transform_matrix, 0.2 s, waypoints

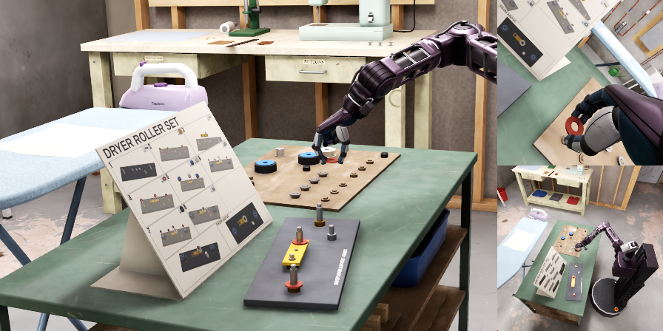R 503 -214 120, 0 0 -100, 100 0 0, 23, tips 13 21 104, 21 56 106, 5 56 105, -8 34 51, -17 33 47. Base. Camera 116 1524 609, 31 -91 -27, -95 -30 -5
matrix: -0.004 1.000 0.003 0.503 1.000 0.004 -0.002 -0.214 -0.002 0.003 -1.000 0.120; gripper: 0.023; thumb: 0.013 0.021 0.104; index: 0.021 0.056 0.106; middle: 0.005 0.056 0.105; ring: -0.008 0.034 0.051; little: -0.017 0.033 0.047
base: 0.000 0.000 0.000

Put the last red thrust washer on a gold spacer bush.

matrix: -0.013 1.000 0.001 0.499 1.000 0.013 -0.003 -0.202 -0.003 0.001 -1.000 0.122; gripper: 0.009; thumb: 0.013 0.026 0.103; index: 0.020 0.052 0.105; middle: 0.005 0.054 0.104
